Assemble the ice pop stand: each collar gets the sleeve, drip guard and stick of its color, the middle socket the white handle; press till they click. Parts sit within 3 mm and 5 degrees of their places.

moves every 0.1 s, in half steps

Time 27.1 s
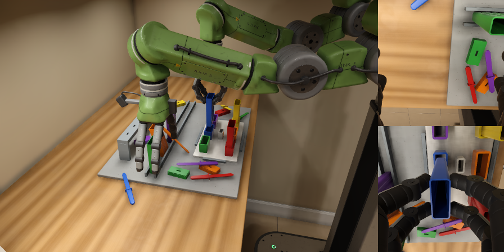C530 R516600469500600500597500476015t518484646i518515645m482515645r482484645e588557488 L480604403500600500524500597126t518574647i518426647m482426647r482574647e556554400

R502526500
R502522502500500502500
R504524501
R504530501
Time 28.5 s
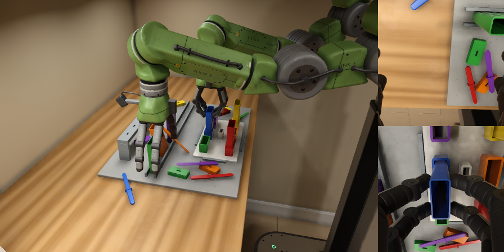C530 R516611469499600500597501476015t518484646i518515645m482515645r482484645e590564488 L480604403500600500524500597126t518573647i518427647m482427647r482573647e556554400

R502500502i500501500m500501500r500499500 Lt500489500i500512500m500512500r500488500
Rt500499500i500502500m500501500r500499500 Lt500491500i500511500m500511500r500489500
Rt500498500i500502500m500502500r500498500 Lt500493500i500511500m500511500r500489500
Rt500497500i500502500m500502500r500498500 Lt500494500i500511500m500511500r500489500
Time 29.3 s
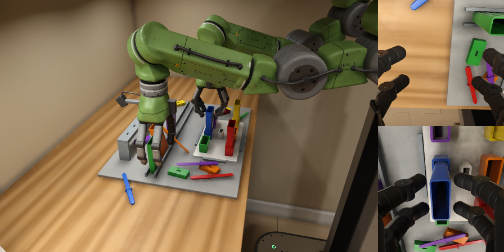C530 R516611469499600500597501476030t518477646i518523646m482523646r482477646e590564488 L480604403500600500524500597080t518552647i518456647m482456647r482544647e556554400

Lt500491500i500512500m500512500r500488500
Rm500501500r500499500 Lt500491500i500511500m500511500r500489500
Lt500491500i500505500m500505500r500495500
Lt500490500i500504500m500504500r500496500
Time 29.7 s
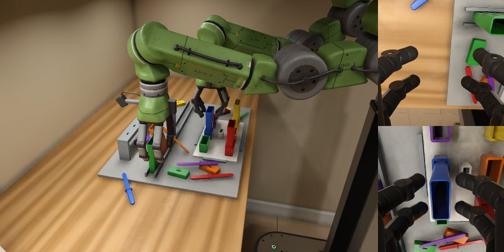C530 R516611469499600500597501476032t518476647i518524646m482524647r482476647e590564488 L480604403500600500524500597057t518541647i518468647m482468647r482532647e556554400

Lt500496500
Lt500487497i500522494m500522494r500478494
Lt500497500i500501500m500501500r500499500
Lt500492499i500508498m500508498r500492498
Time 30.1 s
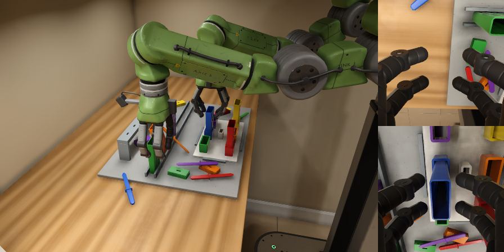C530 R516611469499600500597501476032t518476647i518524646m482524647r482476647e590564488 L480604403500600500524500597033t518529646i518480644m482480644r482520644e556554400

R503484503 L500496510500492500500t500501501i500490502m500490502r500510502
R502458510 L496492529500478500500
R501448535 L492490541500456500500
R503456571 L493494542500430500500
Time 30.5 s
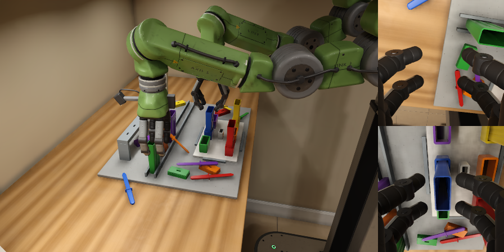C530 R516604472499600500597501476032t518476647i518524646m482524647r482476647e590561489 L479603408500600500506500600043t518530646i518471646m482471646r482529646e554554402

R505474599 L492498541500412502500
R505490609 L494500538498408502500
R504502612 L493500536500408500500
R504506612502500498500 L493500534500408500500
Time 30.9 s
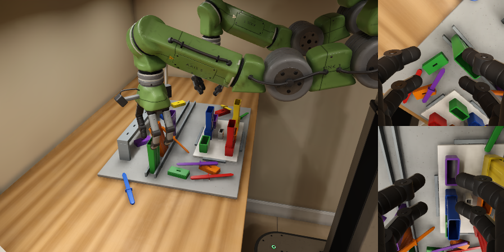C530 R516601495499600499597501476032t518476647i518524646m482524647r482476647e592559495 L477603416500600500443500582044t518530647i518470646m482470646r482530646e551557405

R504506612 L493502534500412500500
R504504612 L495504532500418500500
R504504612 L494508530500434500500
R504504612 L496514528500454502500
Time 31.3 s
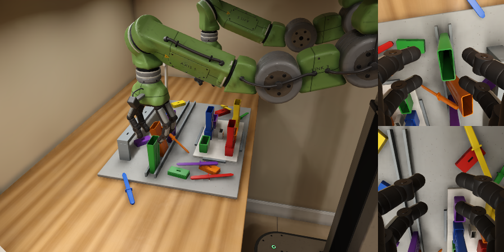C530 R517603519500600499597500476032t518476647i518524646m482524647r482476647e590557501 L475604423501600499407501535044t518530647i518470646m482470646r482530646e548560408

R503504608e480488533 L498514519500474502500
R503504598e479488533 L502506508
R503502581e480492531 L502498500500498500500
R503502563e483496526
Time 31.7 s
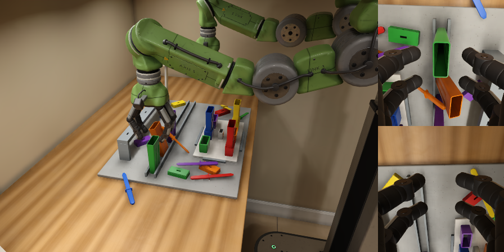C530 R517604541500600499597499476032t518476647i518524646m482524647r482476647e586555509 L474606426500600499403500524044t518530647i518470646m482470646r482530646e548561409

R503500540e487496517 L502498498
R503500516
hold
R502498498
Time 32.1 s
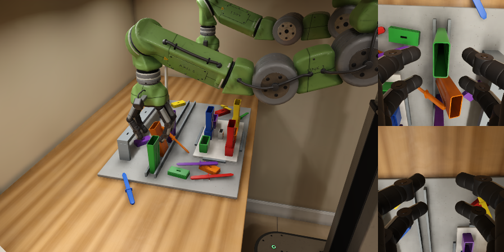C530 R517604546500600499597500476032t518476647i518524646m482524647r482476647e585555511 L474606426500600499403500524044t518530647i518470646m482470646r482530646e548561409

hold
hold
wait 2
L503498497
hold
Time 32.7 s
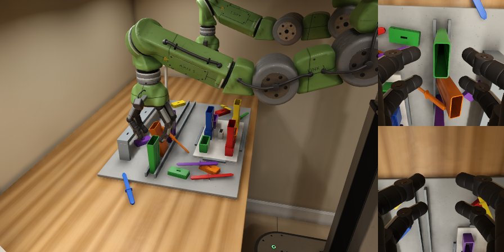C530 R517604546500600500597500476032t518476647i518524646m482524647r482476647e585555511 L475606425500600499403500524044t518530647i518470646m482470646r482530646e548561409

hold
hold
L500516500502500502500t500495500i500505500m500505500r500495500
L498532500t500489500i500511500m500511500r500489500
L500534500t500488500i500512500m500512500r500488500
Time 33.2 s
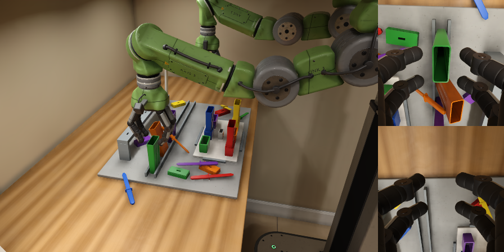C530 R517604546500600500597500476032t518476647i518524646m482524647r482476647e585555511 L474609426500600500403500524035t518525647i518474646m482474646r482526646e548563409

L500526500t500488500i500512500m500512500r500488500
L502516500t500499500i500502500m500502500r500498500
Lt500493498i500510497m500510497r500490497
Lt500488495i500517493m500517493r500483493
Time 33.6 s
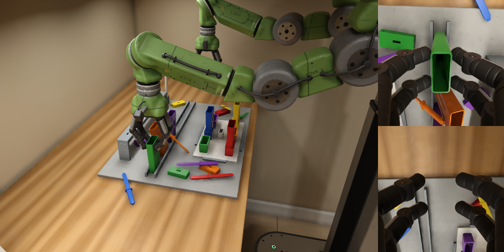C530 R517604546500600500597500476032t518476647i518524646m482524647r482476647e585555511 L474613426500600500403500524018t518517646i518483646m482483646r482517646e548564409

Lt500484493i500523490m500522490r500478490
hold
L504494501
L516474507
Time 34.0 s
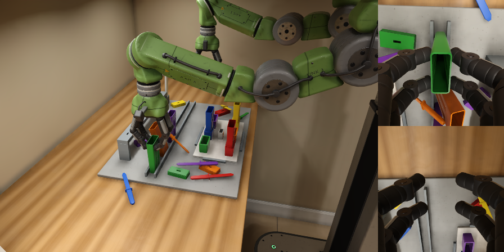C530 R517604546500600500597500476032t518476647i518524646m482524647r482476647e585555511 L474613426500600500403499524015t518515646i518484646m482484646r482515645e549564409

L532452518
L561446538
L586454555
L597460563
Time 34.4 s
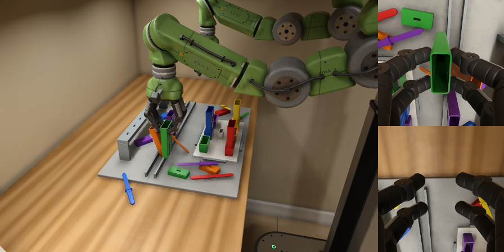C530 R517604546500600500597500476032t518476647i518524646m482524647r482476647e585555511 L486603433499600500403499524015t518515646i518484646m482484646r482515645e557563410

L600464564
L593470560
L581476554499502496500
L562494542
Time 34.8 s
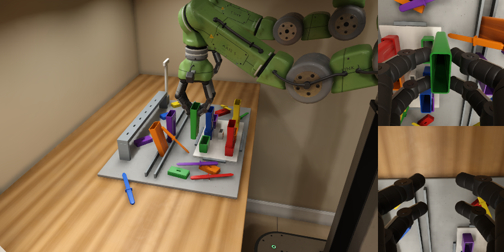C530 R517604546500600500597500476032t518476647i518524646m482524647r482476647e585555511 L506596447499600500403499525015t518515646i518484646m482484646r482515645e569561412

L545510527
L523510511
L509504502
hold
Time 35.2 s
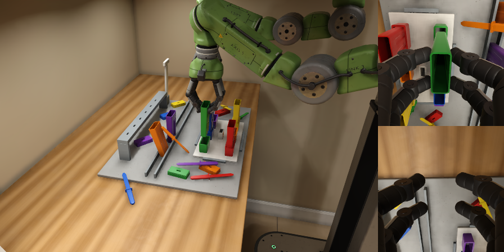C530 R517604546500600500597500476032t518476647i518524646m482524647r482476647e585555511 L511598450500600500403500525015t518515646i518484646m482484646r482515645e572562412

hold
L502514500
L502528500500502500500e502514500
L502528498e503508497
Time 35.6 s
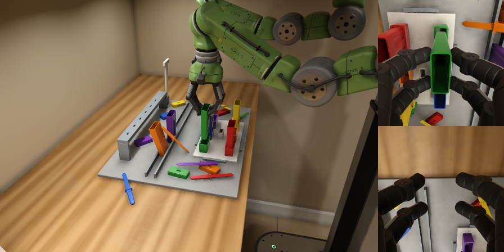C530 R517604546500600500597500476032t518476647i518524646m482524647r482476647e585555511 L511601451500600500403500525015t518515646i518484646m482484646r482515645e573564411

L502522498e503506497
L503526497e505508497
L504532499e505512497
L502530500
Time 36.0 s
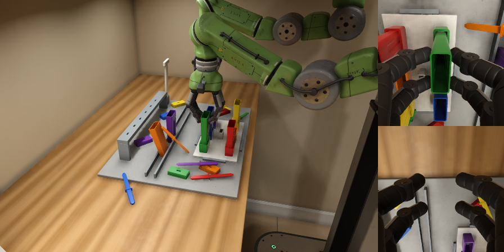C530 R517604546500600500597500476032t518476647i518524646m482524647r482476647e585555511 L511607450500600500403501526015t518515646i518484646m482484646r482515645e574566411

L502526500
L502516498
L502510498
hold
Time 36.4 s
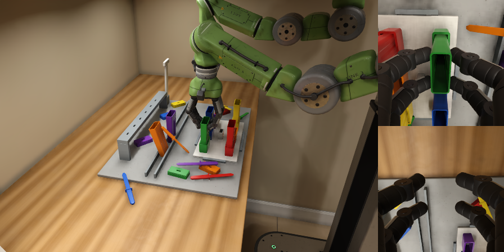C530 R517604546500600500597500476032t518476647i518524646m482524647r482476647e585555511 L511612451500600500403500526015t518515646i518484646m482484646r482515645e574568410

hold
Lt500490496i500517493m500516494r500485495
Lt500496499i500506498m500506498r500495498
Lt500501500i500499500m500499500r500501500
Lt500501500i500499500m500499500r500501500
